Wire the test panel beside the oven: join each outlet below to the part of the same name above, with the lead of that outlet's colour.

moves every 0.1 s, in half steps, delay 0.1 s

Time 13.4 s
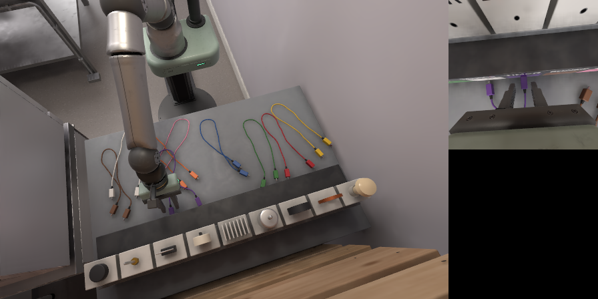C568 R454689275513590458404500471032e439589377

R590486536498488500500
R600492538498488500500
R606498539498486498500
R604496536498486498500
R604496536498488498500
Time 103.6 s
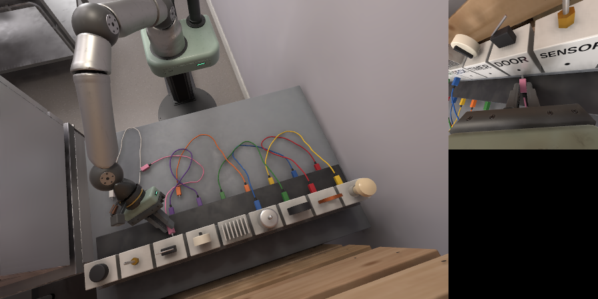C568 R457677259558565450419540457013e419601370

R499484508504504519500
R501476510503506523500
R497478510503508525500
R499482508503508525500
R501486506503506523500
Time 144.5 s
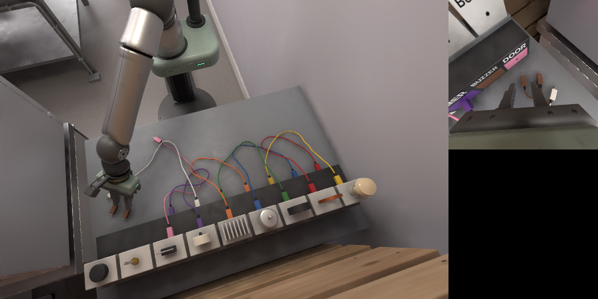C568 R416686276483585451405500532032e455591378

hold
hold
R497520492500496500500
R493542481500492500500
R493546481500494500500
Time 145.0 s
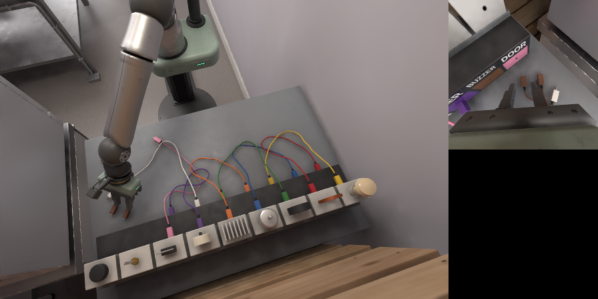C568 R416688275483585450405500532032e455593377

R498536488498496500500
R499530492
R495526493
R501516496
hold
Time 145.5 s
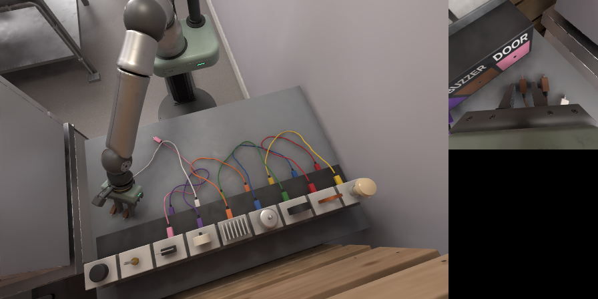C568 R415699271485585449404500528032e450598372

hold
R500500500500500500468
hold
hold
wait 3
R504474501500492500500
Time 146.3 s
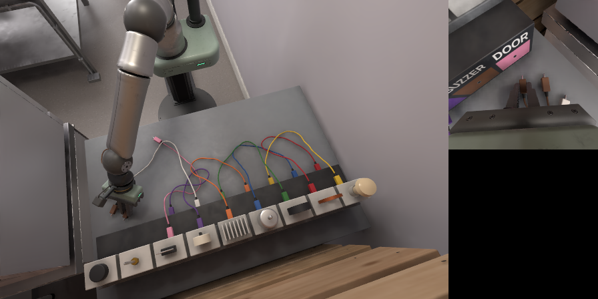C568 R415699271485585449404500528013e450599371

R512448502500484500500
R520444505502476498500
R527460506502470500500
R529474508500466500500
R533486511500464500500
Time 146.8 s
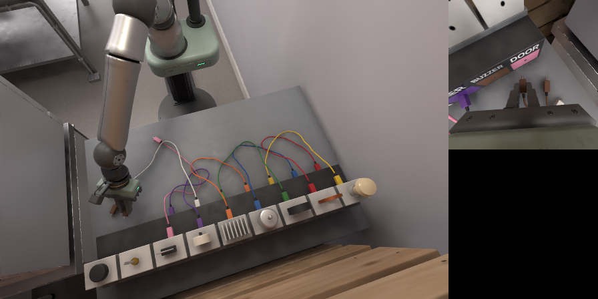C568 R419689272494585448401500512013e445591376

R533496511500464498500
R533504511500466498500
R532510504500470500500
R531520496500474500500
R522528485500482500500
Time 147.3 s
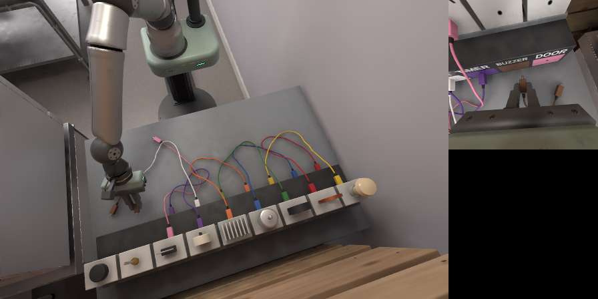C568 R428688274511585449402500479013e434587378

R513528478
R508520485500498498500
hold
R498500500498500500500
hold
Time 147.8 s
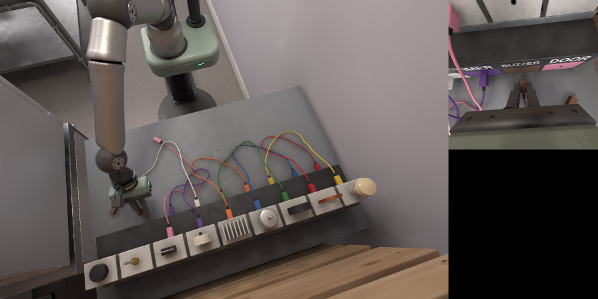C568 R431694271516585450404501471013e432592374

hold
R501500494
R504500486502500500500e517512490
R506500485
R506500487
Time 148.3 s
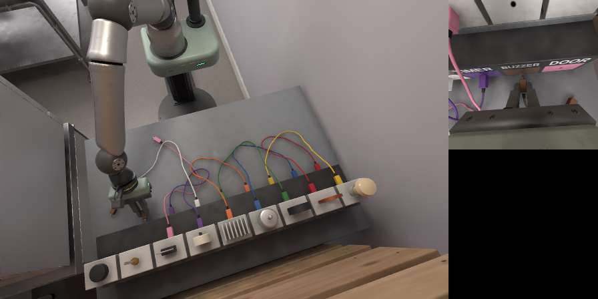C568 R432694270516585450404501471013e433593374

R502500486
R506500485
R509500479
R509500475
R507500479
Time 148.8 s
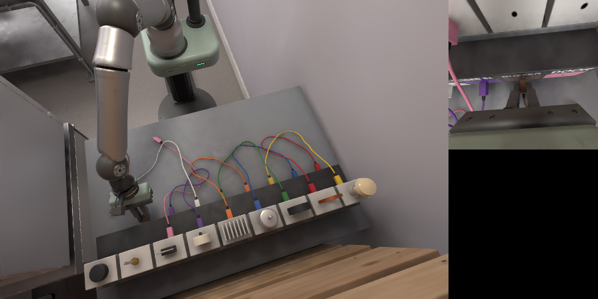C568 R433693266516585451404501471013e435596371

R507500477
hold
hold
R504502486
R503502494
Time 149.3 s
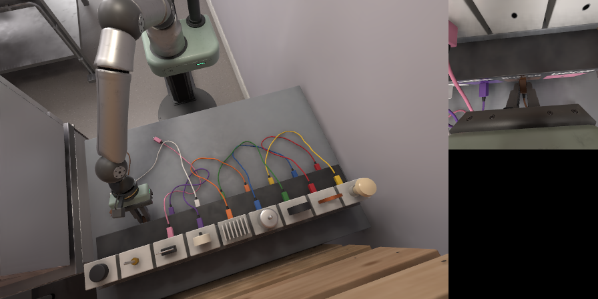C568 R433693266516586452404501471013e436598371

R503502496
R503500496
hold
hold
R500500500
R500500502
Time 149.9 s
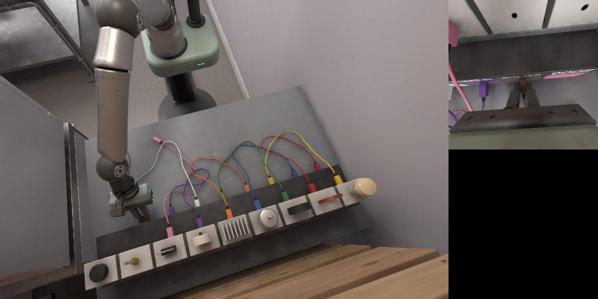C568 R433693266516585450404501471013e435596371

hold
R500500502500500500519
hold
hold
R500500502
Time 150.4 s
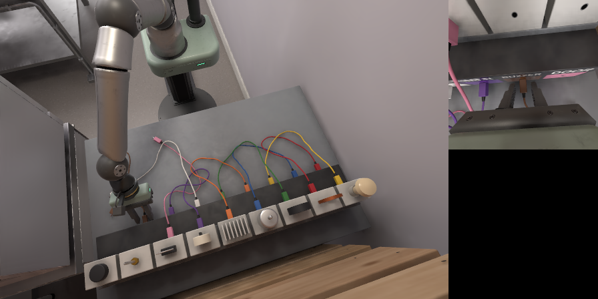C568 R433693266516585450404501471032e435596372

hold
hold
hold
R496480512
R493458521
R491436523500506500500
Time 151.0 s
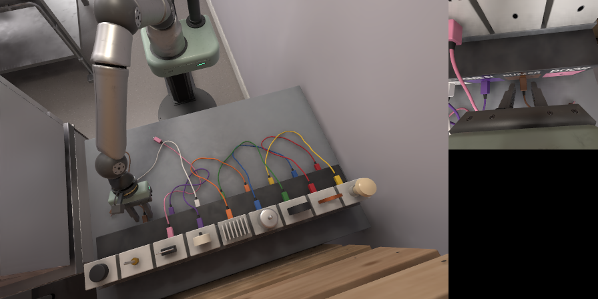C568 R432690268516585450404501471032e435594373

R491428519500514500500
R488424516500522500500
R480434515502528500500
R471460518500532500500
R465486523500534500500
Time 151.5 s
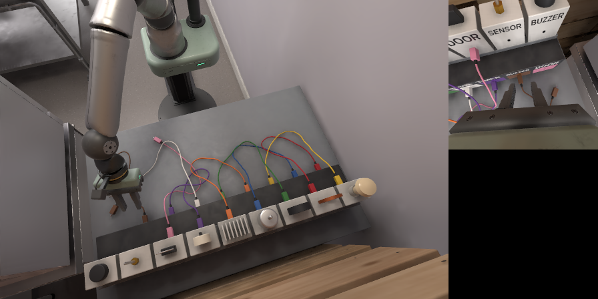C568 R428672273506585448401501489032e441583382

R460506529500536502500
R460518529500536502500
R457522531500534500500
R455522530502534500500
R457522531502534500500
